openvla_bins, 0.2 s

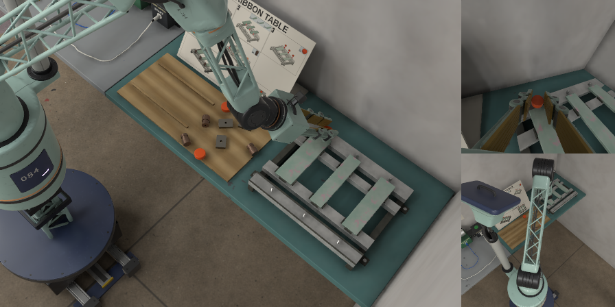R 284 -76 1527, 71 11 69, 33 82 -47, 33. Base. Camera 1349, 5 -51 -86

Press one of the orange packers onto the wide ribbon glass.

128 130 132 128 128 128 30 128 128 128
